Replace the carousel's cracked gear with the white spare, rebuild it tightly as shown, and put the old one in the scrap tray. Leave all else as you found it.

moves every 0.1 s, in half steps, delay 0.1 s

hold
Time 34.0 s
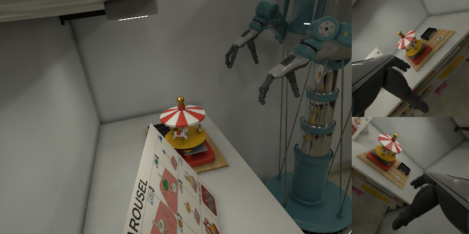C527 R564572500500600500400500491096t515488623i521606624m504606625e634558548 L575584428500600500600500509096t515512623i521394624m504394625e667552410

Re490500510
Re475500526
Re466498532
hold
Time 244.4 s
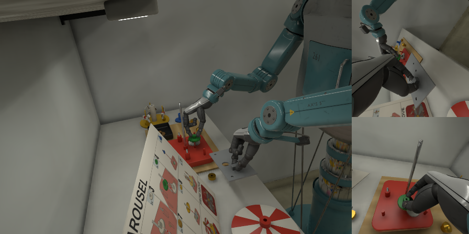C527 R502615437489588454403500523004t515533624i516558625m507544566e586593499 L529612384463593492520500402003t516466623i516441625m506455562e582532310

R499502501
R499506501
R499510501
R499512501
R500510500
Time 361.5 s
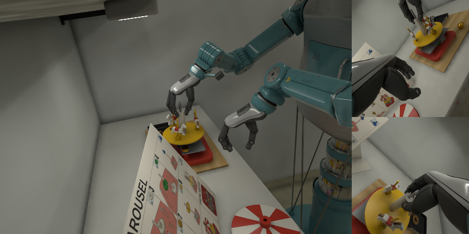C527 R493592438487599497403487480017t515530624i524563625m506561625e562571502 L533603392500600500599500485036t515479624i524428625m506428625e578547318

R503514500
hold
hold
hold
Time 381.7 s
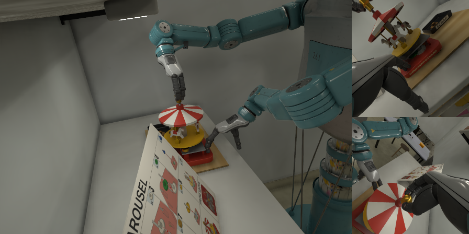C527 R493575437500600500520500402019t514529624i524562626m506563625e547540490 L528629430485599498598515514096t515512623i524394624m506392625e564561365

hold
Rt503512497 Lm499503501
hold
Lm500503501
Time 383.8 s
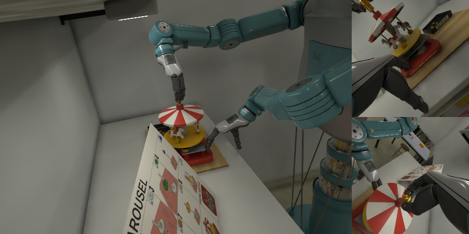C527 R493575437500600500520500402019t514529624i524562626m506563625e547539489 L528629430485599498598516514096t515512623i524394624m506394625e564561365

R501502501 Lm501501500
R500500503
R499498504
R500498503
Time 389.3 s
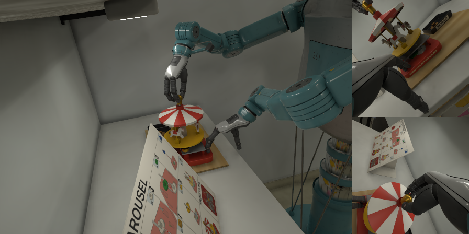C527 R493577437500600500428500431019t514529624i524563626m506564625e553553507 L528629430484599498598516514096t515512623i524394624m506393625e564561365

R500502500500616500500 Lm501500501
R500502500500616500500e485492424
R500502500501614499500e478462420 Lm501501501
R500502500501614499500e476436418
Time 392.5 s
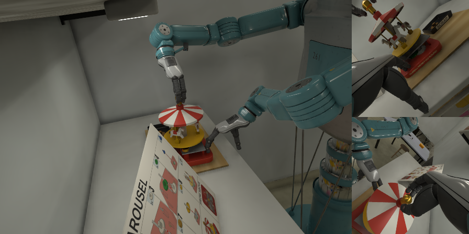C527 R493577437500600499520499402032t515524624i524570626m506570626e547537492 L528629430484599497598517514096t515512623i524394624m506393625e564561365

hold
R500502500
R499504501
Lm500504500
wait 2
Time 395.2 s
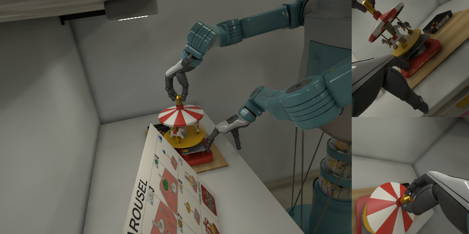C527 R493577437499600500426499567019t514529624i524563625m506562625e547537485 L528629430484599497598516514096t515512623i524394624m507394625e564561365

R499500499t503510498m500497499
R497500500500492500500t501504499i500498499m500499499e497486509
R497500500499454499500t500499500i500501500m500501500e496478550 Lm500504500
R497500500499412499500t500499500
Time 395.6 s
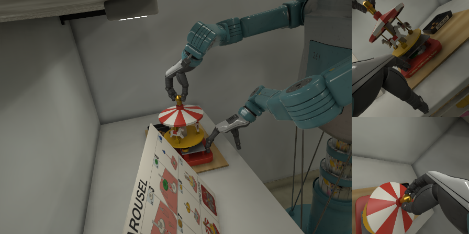C527 R493577437499600501424499565019t514528624i524563626m506562625e546536485 L528629430483599497598517514096t515512623i524394624m506394626e564561365

R500502500500390497500t500499500i500502500m500502500
R501502501501384499500t499498500i500503500m500502500
R501500501500384500500t499496500i500505500m500505500
R500500503499386499500t500496500i500506500m500506500
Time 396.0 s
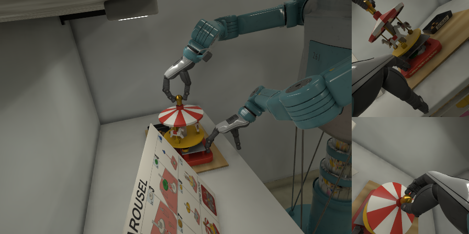C527 R493577437499600500400499500024t514526624i524565626m506564625e548535504 L528629430484599497598517514096t515512623i524394624m506394625e564561365

R499500501499392499500t501498500i500504500
R497500500499400499500t501500500
R497500500499404499500
R499500501499404499500
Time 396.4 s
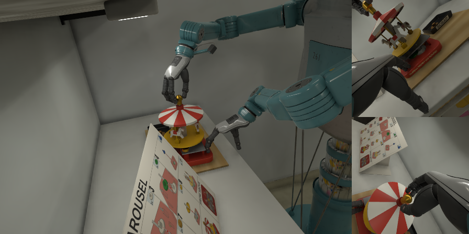C527 R493577437500600500429500429032t515523624i524570626m506570625e551536513 L528629430484599497598517514096t515512623i524394624m506394625e564561365

R500500500497406500500
R499500499500410500500
R497500500500412500500
R499500499500432500500
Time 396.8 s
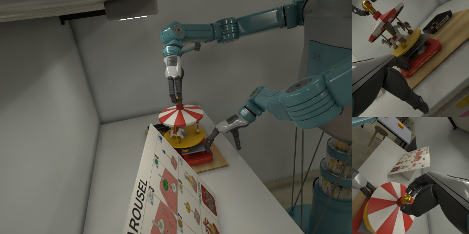C527 R493577437500600500489500401032t515523624i524570626m506570625e548538504 L528629430484599497598517514096t515512623i524394624m506394625e564561365

R501500499500466500500
hold
R499500501501500501500
R499502501
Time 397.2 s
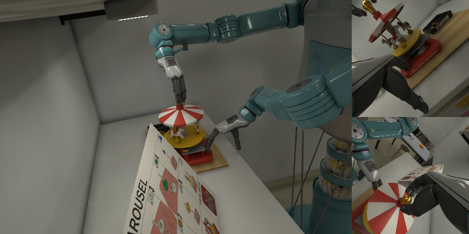C527 R493577437501600499521499402032t515523624i524570626m506570625e546535492 L528629430484599497598517514096t515512623i524394624m506394625e564561365

hold
Lm500504502
Rt500506500i500494500m500495500
Rt500512500i500488500m500489500
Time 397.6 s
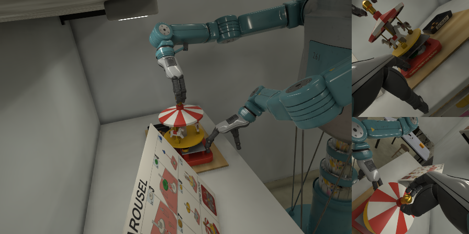C527 R493577437500600499520499402032t515523624i524570626m506570625e546535493 L528629430484599497598517514096t515512623i524394624m506393625e564561365

R499500499500502500500t500512500i500487500m500488500
Rt500502499i499499499m500500499
R499502501500520500500t501506497i499499498m500500498 Lm500504500
R497502503500554500500t502512496i498497498m500498498e511514572
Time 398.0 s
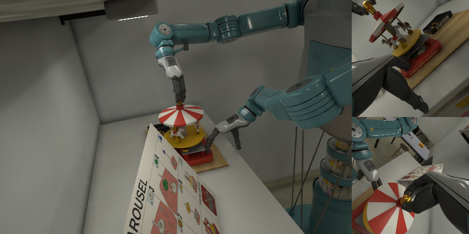C527 R493577437500600499520499402020t515528625i525563626m506563626e546535493 L528629430483599497598517514096t515512623i524394624m506394626e564561365

R499500501500578500500m500497499
R500500500499590501500i499494498m500495498
R499500499499594501500i499493498
R499500499497594500500t501510497
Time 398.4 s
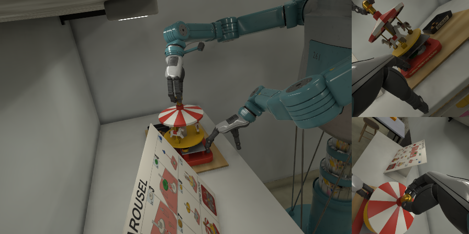C527 R493577437499600500462500408019t515530624i524564625m506564625e550538509 L528629430484599498598517514096t515512623i524394624m506393625e564561365

R500500500499594499500m500496499
R499500499499598499500 Lm500505501
R499500499500604500500
R497500500499612501500
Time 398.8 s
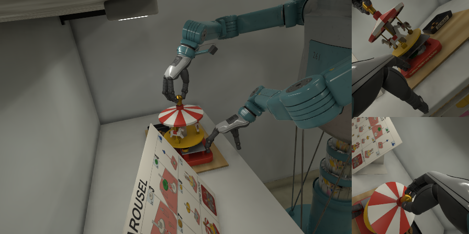C527 R493577437500600500411500454019t515530624i524564625m506564625e551536513 L528629430484599497598517514096t515512623i524394624m506394625e564561365

R497500500499614501500
R497500500500616500500
R497500500501616499500e485494390
R497500500503606500500e493482398
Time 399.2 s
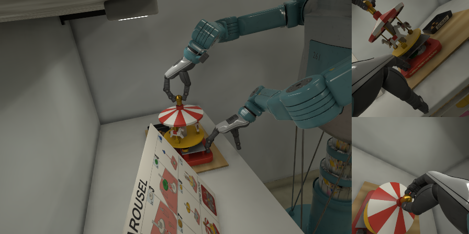C527 R493577437499600499403500524019t515529624i524563625m506563625e547536499 L528629430484599497598517514096t515512623i524394624m506393625e564561365

R499500501503564500500
hold
R500500503500504500500
hold
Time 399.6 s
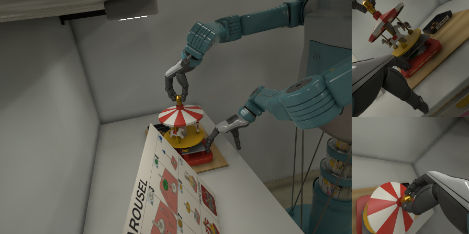C527 R493577437499600500426499567019t514529624i524563625m506563625e546534485 L528629430484599498598516514096t515512623i524394624m506394625e564561365

R499500501
Rt502508498i499497499m500498499
Rt500502500i500499500m500499500
R499500501500488500500t500499500i500501500m500501500 Lm500505502
R499500501500448500500t500499500i500501500m500502500
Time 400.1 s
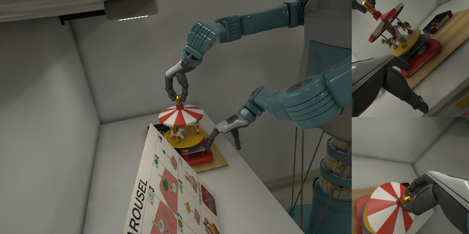C527 R493577437499600500425499567021t514528624i524563625m506564625e546534485 L528629430484599498598516514096t515512623i524394624m506394625e564561365

R499500501500408500500t500499500i500502500m500503500
R499502501500390497500t500498500i500503500m500503500e511498603
R500502500500386497500t500497500i500504500m500504500
R501500499499384499500t500497499
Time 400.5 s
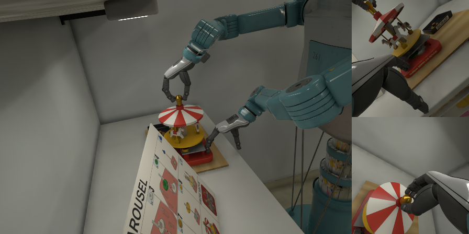C527 R493577437500600501400500508026t515525624i524566625m506567625e547534500 L528629430483599497598517514096t515512623i524394624m506394626e564561365

R503500500499386499500t500498500i500503500 Lm500504500
R500500500497396500500m500501500e513494544
R497500500497404500500
R497498500497406500500t501500500i500501500
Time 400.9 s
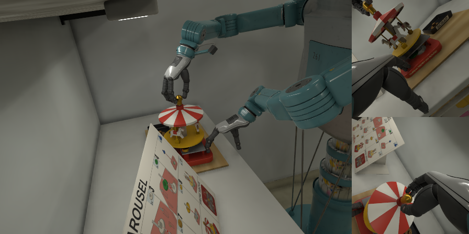C527 R493577437499600501424500435032t514523624i524569625m506570625e551534513 L528629430484599497598517514096t515512623i524394624m506394625e564561365

R499500499499408499500m500501500
R499502499499410499500
R499502499500412500500
R500502500500412500500
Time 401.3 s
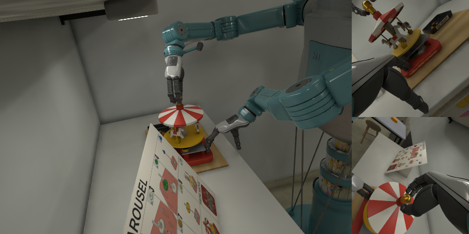C527 R493577437500600500480500402032t515523624i524570625m506570625e549536508 L528629430484599497598517514096t515512623i524394624m506394625e564561365

R501498499499430501500
R501498499499462501500
R500500500
hold
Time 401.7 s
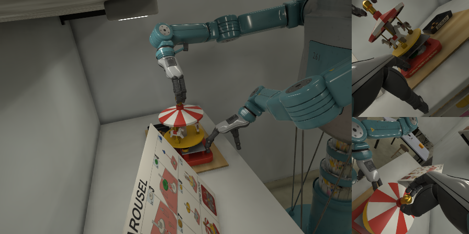C527 R493577437500600498521499402032t515523624i524570625m506571625e546535494 L528629430484599498598517514096t515512623i524394624m506394625e564561365

hold
R497500500t500505500i500495500m500496500
R499500501501502499500t500510500i500490500m500490500
R499500501t500511500i500488500m500489500
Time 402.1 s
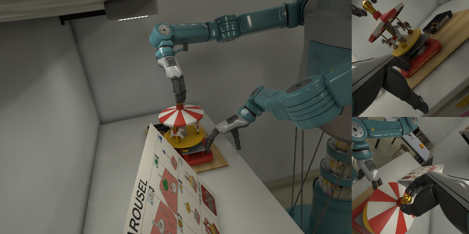C527 R493577437500600499520499402028t515525624i524568625m506569625e546535493 L528629430484599498598516514096t515512623i524394624m506394625e564561365

R499500501500508500500t500503500i500499500m500498500 Lm500505502
R499502501501536501500t500503499i499499499m500501499e506506554
R497502503501566501500t501509497i498498498m500499498
R499502501499582501500t501510497i498495498m500497498
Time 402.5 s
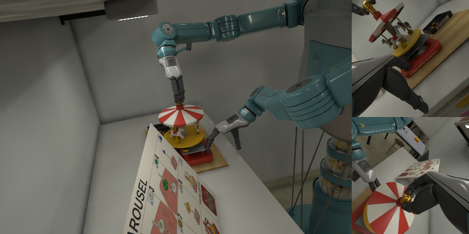C527 R493577437500600500503500400021t515529625i524565626m507565625e547535497 L528629430484599498598517514096t515512623i524394624m506394626e564561365

R500502500497588500500i499494498 Lm500504501
R500500500497590500500t501510497i499491498m499494498
R499500499499592499500
R499500499499594499500 Lm500504500
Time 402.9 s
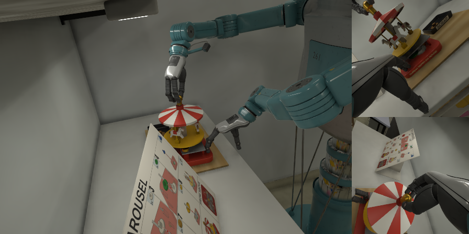C527 R493577437500600500442500418019t515530624i524564625m506564624e551535513 L528629430483599498598517514096t515512623i524394624m506394626e564561365

R499502499500600500500t502511497m500496499
R499500499499606501500
R497500500499612501500
R497500500500616500500
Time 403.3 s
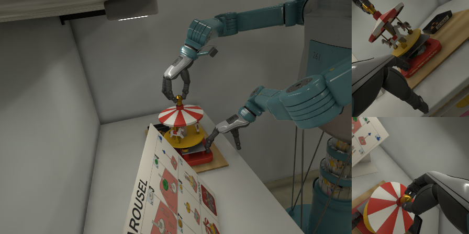C527 R493577437500600500402500478019t514530624i524563625m506563624e550532511 L528629430484599497598517514096t515512623i524394624m506393625e564561365

R497500500501616501500e482494401 Lm500505501
R497500500501616501500
R497500500503594500500
R499500501501550499500t504512497i499495498m500498499
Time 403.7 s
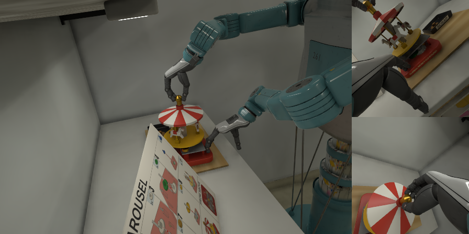C527 R493577437499600500418499557019t513529624i524562625m506563624e546532492 L528629430484599497598516514096t515512623i524394624m507393625e564561365

R499500501500516500500
hold
hold
Rt502507499i499497500m500499500
R499500501501492499500t500501500i500499500m500499500
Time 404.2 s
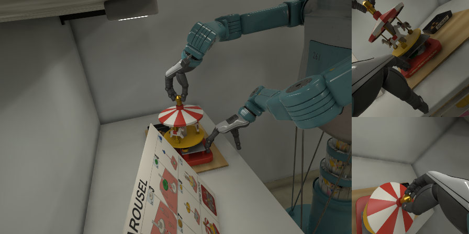C527 R493577437499600500426499567019t514529624i524563625m506563624e546533485 L528629430484599498598516514096t515512623i524394624m506393625e564561365

R497500500500452497500t500499500i500501500m500501500
R497502500499410499500t500499500i500502500m500502500e502494589
R500502503499390499500t500498500i500503500m500503500 Lm500505502
R501502504500386497500i500503500m500503500
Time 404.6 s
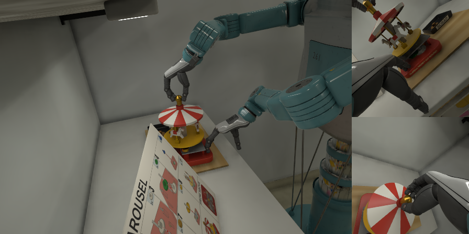C527 R492577437499600500413499549022t514527625i524563625m506564625e546532494 L528629430484599498598516514096t515512623i524394624m507394625e564561365

R500502500499384499500t500496500i500504500m500504500e519502586
R500502500499386499500t500497500i500504500
R500500500499394499500t501498500m500503500e515498545 Lm500505501
R497500500497402500500
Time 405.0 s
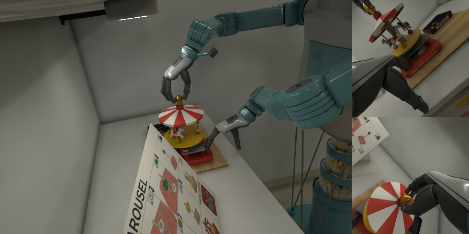C527 R493578437500600501409500460030t514523625i524568625m506568625e550532512 L528629430483599497598517514096t515512623i524394624m506394626e564561365

R497498500497406500500t501500500
R497498500499408499500
R499500499499410499500
R499502499499412499500 Lm500505500
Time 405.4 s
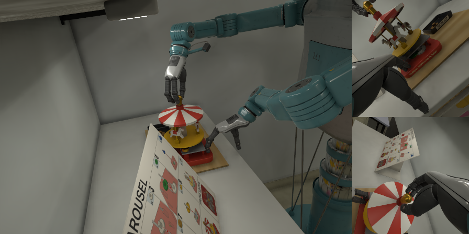C527 R493577438500600500456500410032t515523624i524570625m506570625e550534512 L528629430483599497598517514096t515512623i524394624m506394626e564562365

R497502500500412500500
R499500499499426501500
R501498499499460501500
R501498501501488501500
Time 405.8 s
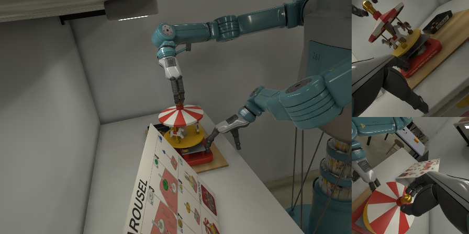C527 R492577437501600499509499400032t515523624i524570625m506570625e547535495 L528629430484599497598517514096t515512623i524394624m506394625e564562365

hold
hold
R499502499t500505500i500495500m500497501
Rt500511500i500490500m500491501
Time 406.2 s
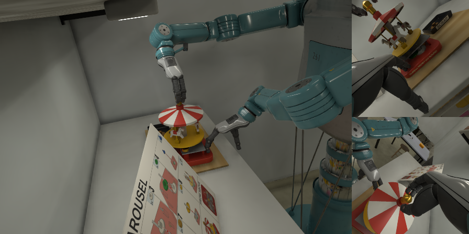C527 R493577437500600499520499402032t515523624i524570625m506570625e546534493 L528629430484599497598516514096t515512623i524394624m506394625e564562365

R500500500500502500500t500513500i500488500m500489500 Lm500504502
R500500500500508500500t500502499i499499499m500499499
R499502501500536500500t501504498i499499498m500501498e506504551
R497502503501566499500t502509497i498498498m500499498
